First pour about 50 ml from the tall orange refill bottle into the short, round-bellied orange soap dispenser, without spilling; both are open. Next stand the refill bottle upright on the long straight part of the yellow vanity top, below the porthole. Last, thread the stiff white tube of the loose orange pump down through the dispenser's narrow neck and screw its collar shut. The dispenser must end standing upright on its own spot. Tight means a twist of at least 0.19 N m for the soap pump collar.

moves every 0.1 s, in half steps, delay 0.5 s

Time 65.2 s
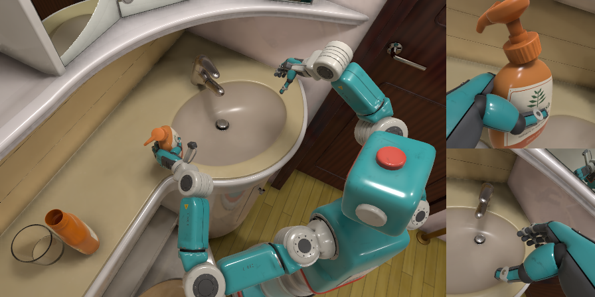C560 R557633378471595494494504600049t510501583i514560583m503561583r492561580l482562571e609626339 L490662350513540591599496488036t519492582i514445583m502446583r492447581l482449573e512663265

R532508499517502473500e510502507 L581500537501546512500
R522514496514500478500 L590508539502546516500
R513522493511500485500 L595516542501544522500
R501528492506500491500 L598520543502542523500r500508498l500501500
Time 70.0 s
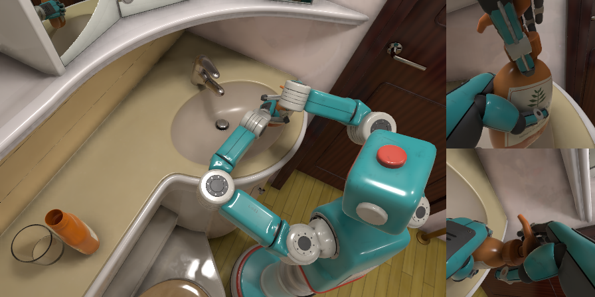C560 R569655383519597513526482595049t510501583i514560583m503561583r492561580l482562571e608633346 L567672384569570519503523403036t520492581i513446583m502447583r491448580l482450573e517656313

Rt500509500i500490500m500488500r500488500l500488501
Rt500509500i500490500m500488500r500488500l500487501
Rt500509500i500490500m500489500r500490500l500490500
Rt500509500m500495500r500495500l500496500
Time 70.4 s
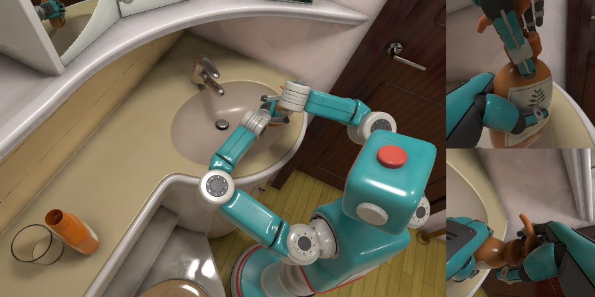C560 R569655383519597513526482595049t510501583i514560583m503561583r492561580l482562571e608633346 L567672384569570519503523403036t520492581i513446583m502447583r491448580l482450573e517656313

Rt500502499i500496499m500498499r500494500l500495500
Rt502525492i499486495m500493497
Rt505540477i499476489m501487494
Rt504537481i499480492m501489496
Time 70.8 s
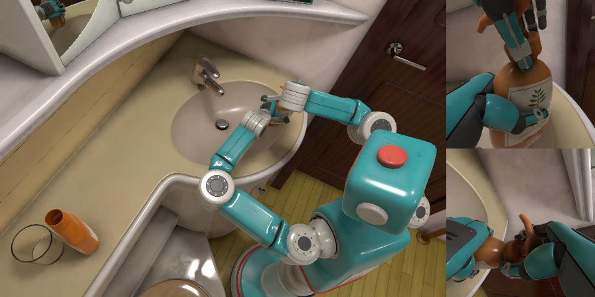C560 R569655383519597513526482595028t510510583i514549583m503548583r492547580l482548572e608633346 L567672384569570519503523403036t520492581i513446583m502447583r491448580l482450573e517656313

Rt504536480i499476490m501485494r500496500l500497500
Rt504535481m501483494r501494498
Rt502533483r501494498
R505498496t501531485i499477491m500485494
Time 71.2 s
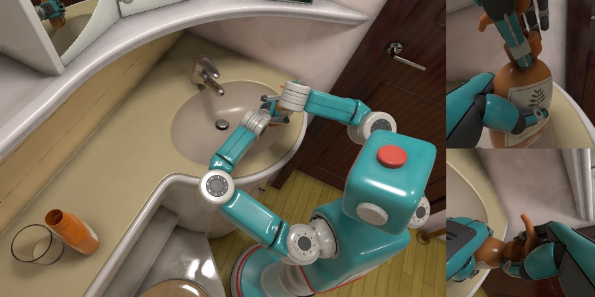C560 R569655383519597513526482595024t510513582i514546583m502547583r492542580l482543572e608633346 L567672384569570519503523403036t520492581i513446583m502447583r491448580l482450573e517656313

R504494495t501529488i499481494m500487496r500498499
R504490495500500503500t500525491i498486495m500490496
R505490496497500510500t501521494i496489497m501492498r500499500
R508490497493494517500t501517496i496491497m500493498r500499500 L502498496500502500500
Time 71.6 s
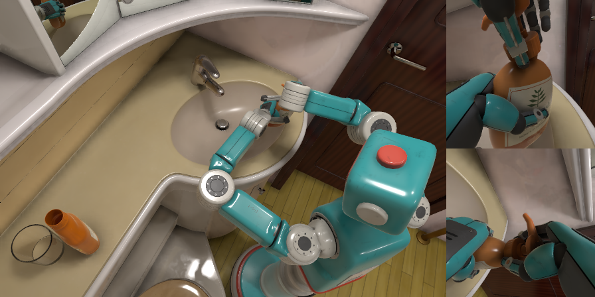C560 R569655383519597513526482595023t511513582i515546583m503547583r492539580l482540572e608633346 L567672384569570519503523403036t520492581i513446583m502447583r491448580l482450573e517656313

R508494494488482524500t501515497i498492498r499500500 L501498492499510498500
R509496489486472528500t501513498i499493498m500494498 L501500484496518498500
R509498481487462529500t501513498 L499500478496524498500
R508500477491456531500t502516497r501498499 L497500475496530495500
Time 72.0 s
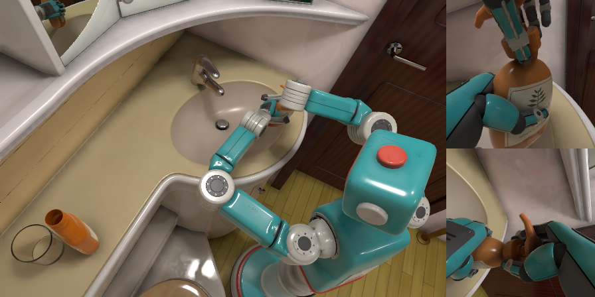C560 R568653383517598512527484595024t510512582i516545583m503546583r492540580l482540572e608633345 L567672384569570519503523403036t520492581i513446583m502447583r491448580l482450573e517656313

R504500472498450531500t502522494i500489497m501493498r501497499 L497500472495536494500
R501500467504444526500t503530489i499485495m501490496r501497499 L495500469494540492500
R496500464511440512500t502531488i499484494 L495502466494542492500
R491500460513436498500i499482494m500488496l500498500 L494502465494546492500
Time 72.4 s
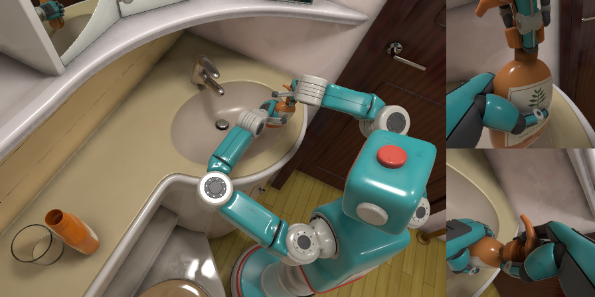C560 R569653381497600504510496599025t510510582i514545583m502546583r491540580l482540572e619631350 L566672382572569509492521403036t520492581i513446583m502447583r491448580l482450573e517659313

R488500459514434492500 L494500465494548492500e516508523
R488500459513436491500t501526491i499484495m501489496 L494500465493546493500
R490500463510440490500t500522494i499486496m501490497r500499500 L495500466493542493500
R491500467509444491500t499517496i499489497m501492497 L498502470494540495500
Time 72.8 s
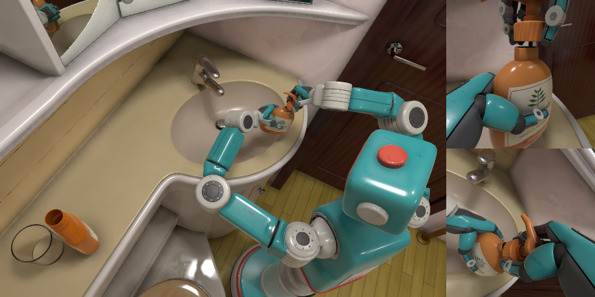C560 R568653375479598501472493596024t511512582i514546583m503546583r492538580l482540572e632634355 L565672375575565486467519407035t520492581i513446583m502447583r491448580l482450573e517665313

R492500471505450494500t499514497i500491498 L497502472495536494500
R492500476503456493500t499512498i500492498m501493498 L500500476495530494500
R495500479503462493500t498510498i500493498m500494498 L499500478495526496500
R497500482502472496500t499512497m500494498 L499500481496520498500
